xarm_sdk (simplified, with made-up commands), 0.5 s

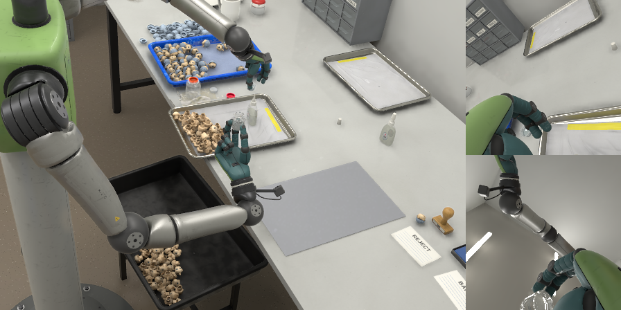R 519 -70 294, 1 22 98, -27 94 -21, 24, tips 15 26 125, 24 65 126, 6 65 126, -10 43 56, -22 42 51. L 682 315 157, 0 1 -100, -80 -60 -1, 42, tips 15 -19 125, 24 -75 126, 6 -75 125, -10 -41 66, -21 -39 59. Camera 161 -1213 1233, 22 72 -65, 97 -22 8
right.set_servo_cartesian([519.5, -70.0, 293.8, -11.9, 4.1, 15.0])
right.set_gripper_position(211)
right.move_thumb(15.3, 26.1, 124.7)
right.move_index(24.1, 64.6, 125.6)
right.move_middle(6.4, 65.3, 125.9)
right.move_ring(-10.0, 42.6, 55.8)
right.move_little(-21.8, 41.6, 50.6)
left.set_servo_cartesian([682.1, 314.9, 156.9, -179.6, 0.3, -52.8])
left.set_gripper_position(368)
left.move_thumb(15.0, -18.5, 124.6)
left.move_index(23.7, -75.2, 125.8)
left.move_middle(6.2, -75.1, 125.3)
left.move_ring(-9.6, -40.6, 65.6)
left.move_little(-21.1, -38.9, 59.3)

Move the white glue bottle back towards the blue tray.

right.set_servo_cartesian([519.4, -70.0, 293.7, -11.9, 4.1, 15.0])
right.set_gripper_position(75)
right.move_thumb(16.3, 44.3, 119.7)
right.move_index(22.1, 56.5, 122.5)
right.move_middle(6.1, 55.3, 122.0)
right.move_ring(-10.3, 42.1, 56.0)
right.move_little(-21.4, 41.6, 50.6)
left.set_servo_cartesian([678.8, 304.4, 156.7, -179.8, 0.3, -52.8])
left.set_gripper_position(369)
left.move_thumb(15.1, -18.3, 124.6)
left.move_middle(6.1, -75.6, 125.8)
left.move_ring(-9.7, -40.7, 65.3)
left.move_little(-20.7, -39.1, 58.7)
